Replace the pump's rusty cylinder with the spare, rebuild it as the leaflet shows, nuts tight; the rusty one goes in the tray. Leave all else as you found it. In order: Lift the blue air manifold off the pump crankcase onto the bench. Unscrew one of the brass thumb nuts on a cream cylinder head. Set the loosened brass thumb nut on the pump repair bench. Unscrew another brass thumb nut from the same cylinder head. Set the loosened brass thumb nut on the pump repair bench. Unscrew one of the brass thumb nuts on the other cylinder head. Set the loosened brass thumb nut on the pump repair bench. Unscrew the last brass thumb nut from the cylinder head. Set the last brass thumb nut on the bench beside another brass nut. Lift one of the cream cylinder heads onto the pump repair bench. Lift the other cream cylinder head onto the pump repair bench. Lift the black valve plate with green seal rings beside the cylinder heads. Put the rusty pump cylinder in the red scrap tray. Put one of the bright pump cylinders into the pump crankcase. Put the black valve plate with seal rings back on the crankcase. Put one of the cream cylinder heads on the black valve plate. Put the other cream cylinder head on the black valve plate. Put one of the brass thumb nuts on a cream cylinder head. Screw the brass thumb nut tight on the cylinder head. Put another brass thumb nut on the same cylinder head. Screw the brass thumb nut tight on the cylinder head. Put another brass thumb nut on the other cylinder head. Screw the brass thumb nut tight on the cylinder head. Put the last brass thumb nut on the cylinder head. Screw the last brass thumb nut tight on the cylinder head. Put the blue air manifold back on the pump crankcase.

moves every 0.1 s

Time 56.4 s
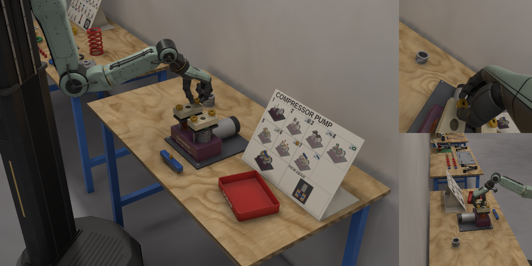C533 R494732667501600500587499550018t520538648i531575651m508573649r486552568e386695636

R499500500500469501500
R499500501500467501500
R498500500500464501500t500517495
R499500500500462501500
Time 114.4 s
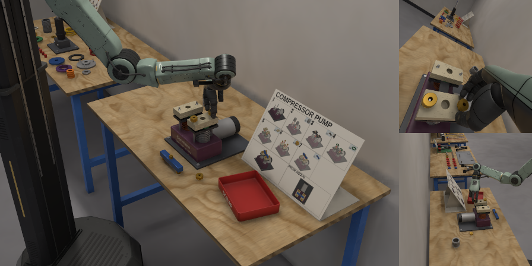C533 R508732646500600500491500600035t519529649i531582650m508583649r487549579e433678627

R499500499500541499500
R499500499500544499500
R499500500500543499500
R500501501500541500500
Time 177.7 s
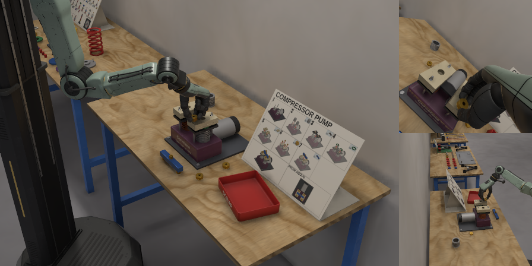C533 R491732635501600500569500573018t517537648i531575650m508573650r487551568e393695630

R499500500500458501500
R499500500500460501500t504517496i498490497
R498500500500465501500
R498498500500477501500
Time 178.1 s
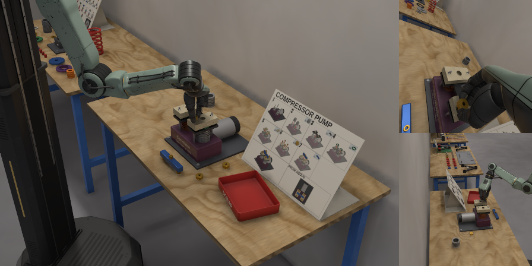C533 R491732635501600500516500599018t517536648i531574649m508573649r487551568e409690626

R498496500500491501500
R498496500
R498497499t505517495
Rt504516495m500493497
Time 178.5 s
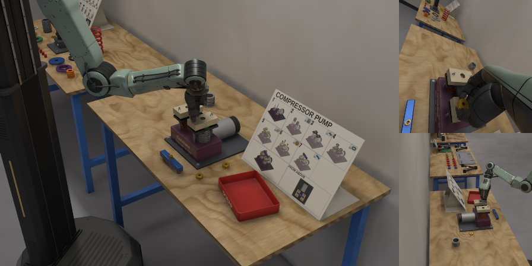C533 R491731635501600500507500600018t518536649i531575650m508572649r487551568e412689625

Rt505518495
hold
R499494500
R499486499500503500500i498489497
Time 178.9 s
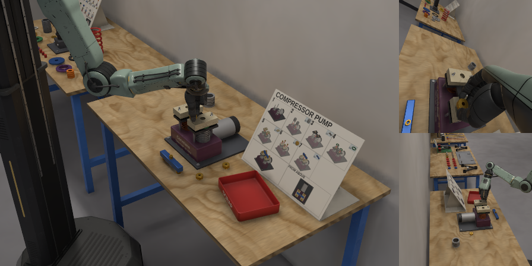C533 R491730635500600500507500600018t520536649i531575650m508572649r487551568e412689625

R499481492500506500500t503517495i498490497
R498481482500509500500t501512497i498492498m500496499
R498487471500511500500t501513496i498491497
R497495462500511501500t501515496i498490497m500494498
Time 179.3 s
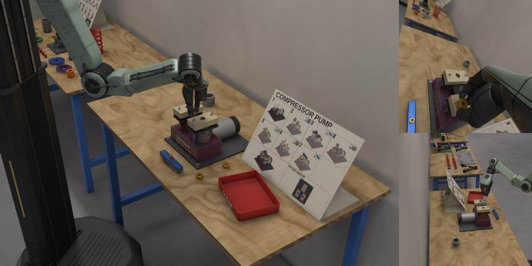C533 R490722627501600501519499598019t520536649i531576650m508573650r487551568e411689622

R496500454500512501500t502517495i498488496m500493497
R496502449499512500500
R496507448499508500500
R496513448
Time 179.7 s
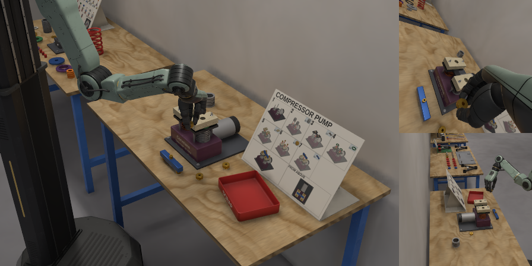C533 R488724606500600501534499594018t520536649i530575650m508572649r487551568e410688615

R497524453499501500500
R497534461499503500500
R498543472499506500500
R498549482499507500500
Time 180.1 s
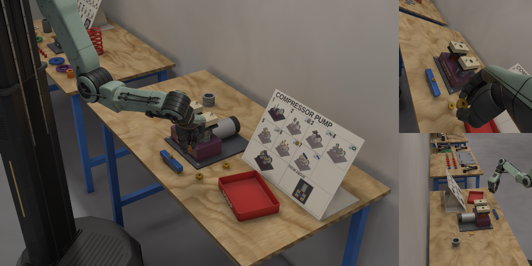C533 R487738588500600501539499592018t520536649i530575650m508572649r487551567e411686609

R499552491498508500500
R500553497498509499500t501518495
R500552500499508499500
R500550501499507499500
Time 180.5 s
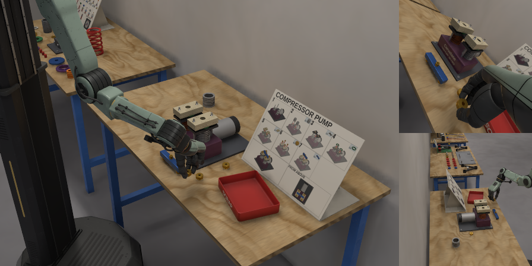C533 R486761586499600501550499586018t519536649i530575650m508572649r487551567e410687608

R500539501499506499500
R500527501t501516495i499490497m500494498
R500515501499501499500t501507498i499496499m500497499
R500507501t500499500i499500500m500501500
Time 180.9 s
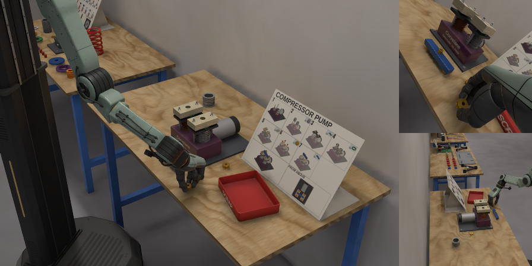C533 R486774586500600501555499583019t519536648i531575650m508573650r487551567e411686607

Ri500501500
Ri500501500m500501500
Rt500500499i500501500m500501500
Rt500499500i500502500m500502500
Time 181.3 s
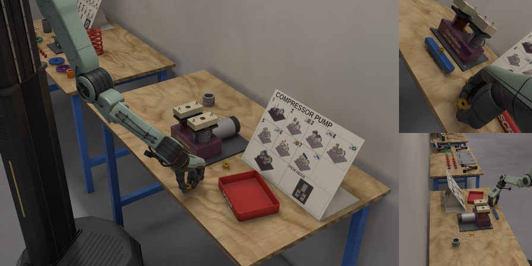C533 R486774586500600500555500583023t519534648i530577650m508574650r487551567e411686607

Rt500495500i500506500m500507500r500499502
Rt500491500i500508500m500512500r500498506
Rt500494500i500506500m500509500r500499506
Rr500499507
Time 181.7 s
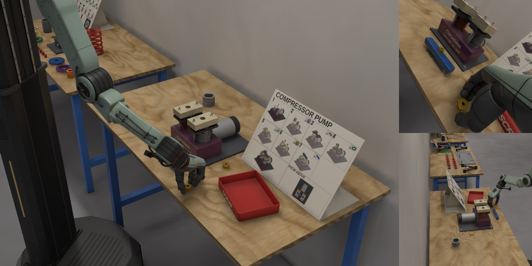C533 R486775586500600500555500583039t519527648i531584650m508585650r487550573e411686607

Rt500501500r500499506
R500494500500501500500t500498500i500503500m500503500r500499505
R500485500500502500500t500494500i500507500m500507500r500499503
R500474500500503500500t500490500i500510500m500510500r500500502
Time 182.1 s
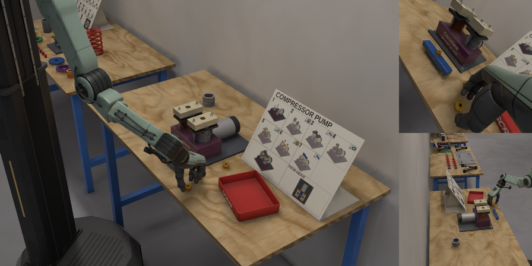C533 R486770586500600500557500582047t519524648i531589650m508589650r487548579e409687608

R500464501500503500500t501489500i500511500m500511500
R500458500500504500500t501488500i500511500m500511500
R500457500500504501500t500488500i500511500m500511500
R500456501500504501500t500488500i500511500m500511500
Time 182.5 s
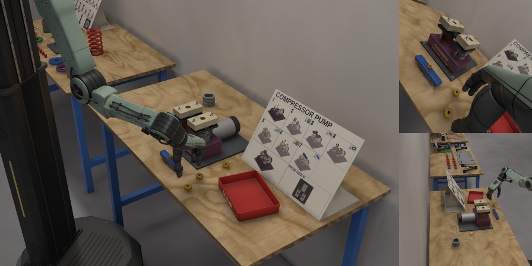C533 R486751586501600499562500579075t519509649i531603650m508603650r487549580e404689612

R500456502501504501500t500489500i500511500m500511500
R500457507501504501500t500489500i500511500m500511500
R500459512500504500500t500489500i500511500m500511500
R500463519500504500500t500489500i500511500m500511500
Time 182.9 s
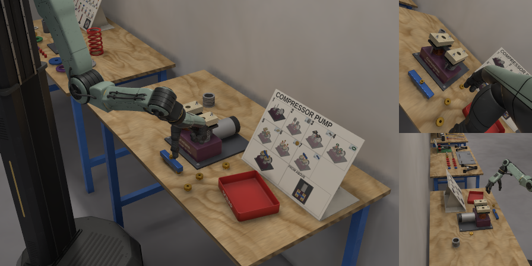C533 R486733590501600499567500575103t519495649i531618650m508617650r487549580e402691614

R500466526501504501500t500491499i500505500m500509500
R499473534501504501500i500505499m500506500
R499480539501504500500
R499488542501504500500
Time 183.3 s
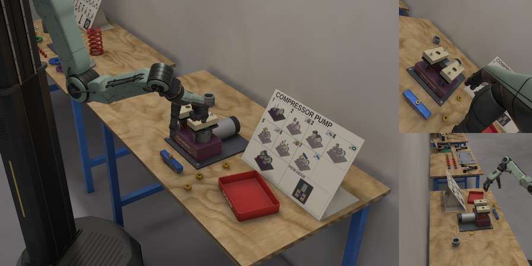C533 R486722605501600500571500570115t519488648i531624649m508625650r487549580e399693621

R499494543501504500500
R499497544501504500500
R499499544500504500500
R499500544500504500500
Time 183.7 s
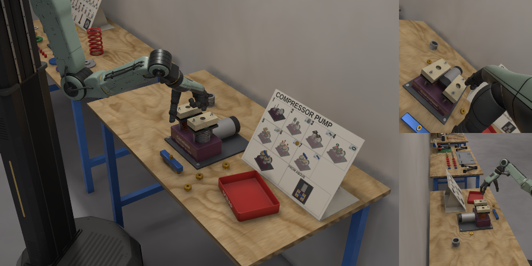C533 R486721625500600499576501565115t519488648i531625649m508625650r487549580e392695628

R499500544501504500500
R499500544501504500500
R499500544501504499500
R499500544501504499500
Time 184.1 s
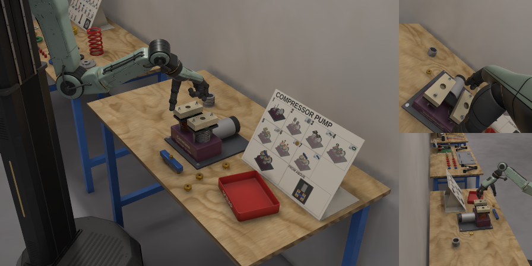C533 R486721644500600499580500560115t519488648i531625649m508625650r487549580e386695633

R499500544501504500500
R499505540501504500500
R499513535501504499500
R499525523
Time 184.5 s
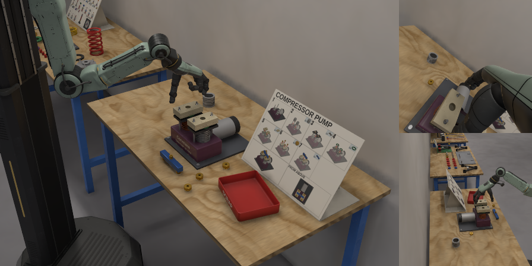C533 R485724661500600500583500555115t519488648i531625649m508625650r487549580e383696635

R500536509t500504501i500498501
R500535500500501500500t500508501i500494501m500496500
R500527498t500508501i500490501m500493500
R500516499t500506500i500489500m500490500
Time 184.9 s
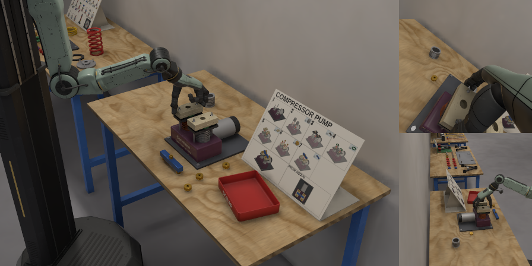C533 R485738662499600500584501554104t519496649i531617650m508620650r487549580e379696635

Rt500504500i500495500m500490500
Rt500499500i500504500m500495500
Rt500507501i500497501m500498500r500500499
Rt501518502i499490501m500494500r500500497
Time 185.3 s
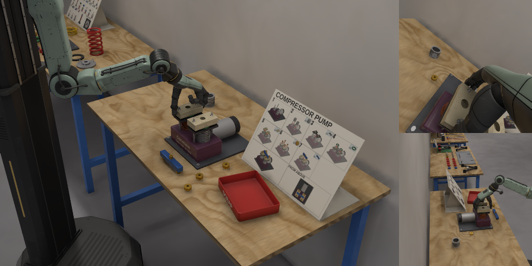C533 R485738662500600500584500554101t519496649i531617650m508616650r487549579e379696635

R500495499t501528501i499485501m500488500r500500496
R500487500t501528501i499486501m500486500
R500475500i499485501m500485500r500500497
R500463500r500500497
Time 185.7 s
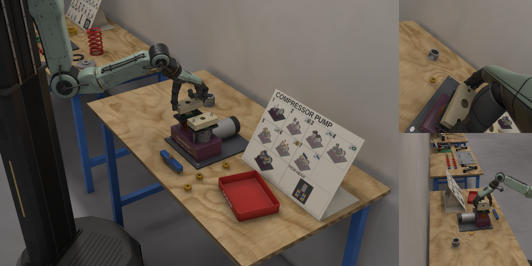C533 R485731662500600500584500554098t519498649i531615650m508616650r487549575e379696635

R496463506t501527501r500500497
R490471516r500500497
R482483528r500501497
R475493537
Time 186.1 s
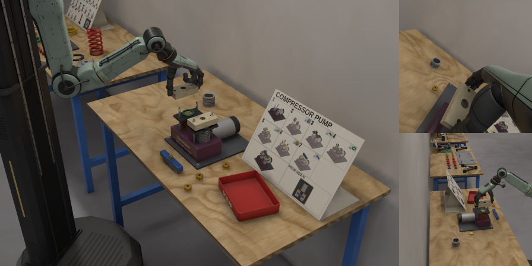C533 R480720671500600499584500554098t520498649i531615650m508615650r487549571e380696635

R472498542r500501497
R471499543
R472501543
R472505542r500501498
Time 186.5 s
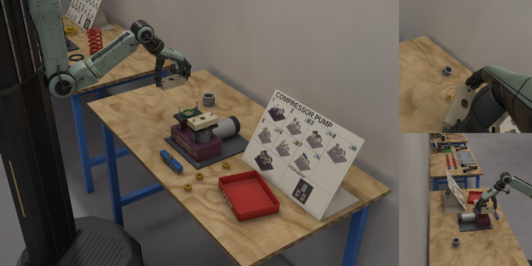C533 R467721690500600499584500554098t520498649i531615650m508615650r487550569e374696634

R474512541
R475520538
R479530532
R483539525
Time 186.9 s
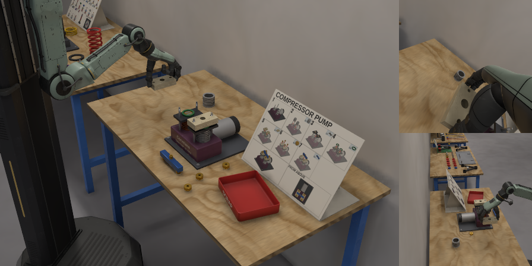C533 R457732706500600499584501554098t520498649i531615650m508615650r487551567e372696631

R489545516
R494549509
R497551503
R499551500
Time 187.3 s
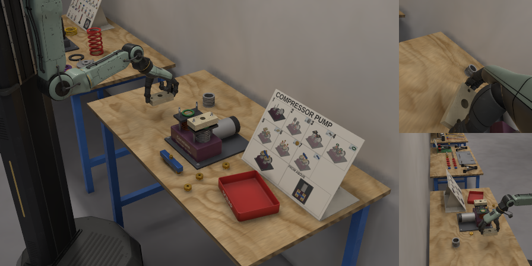C533 R454754710499600499584501555098t520498649i531615650m508615650r487551567e371696629

R501549499
R501545499
R501536499
R500525499t500525501i500487502m499488500r500501500
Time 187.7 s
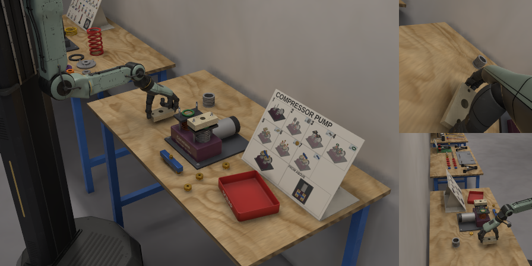C533 R455772710499600499584501555098t520498649i531615650m508615650r487551567e372696631

R500514499t500511501i500494501m500495500
R501505499t500499500i499500500m501500500r500499500
R501501499i500501500m500501500r500499500
hold
Rt500500501i500501500m500501500
